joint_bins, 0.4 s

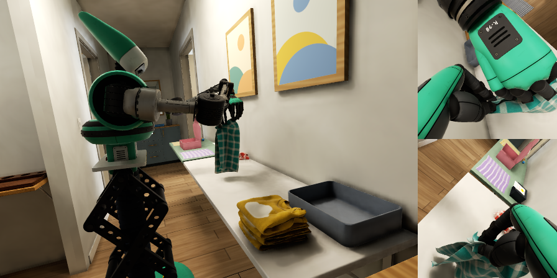R joints 80 14 -66 82 91 -77 -29, 462 98 297, 0 -1 -100, -4 100 -1, 0, tips 15 36 124, 21 51 126, 9 51 126, -13 47 122, -28 49 109. L joints 84 32 -61 69 103 -86 -50, 555 106 328, 0 0 -100, -6 100 0, 0, tips 16 -42 125, 22 -53 126, 4 -48 125, -12 -47 122, -27 -49 110. Torso joints 328. Base. Camera 102 -948 408, 27 95 -16, 95 -29 -9

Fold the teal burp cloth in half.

122 132 127 131 126 131 125 0 128 128 128 128 128 128 128 128 128 128 128 128 128 128 128 123 125 126 130 125 134 129 0 128 128 128 128 128 128 128 128 128 128 128 128 128 128 128 128 128 128 128
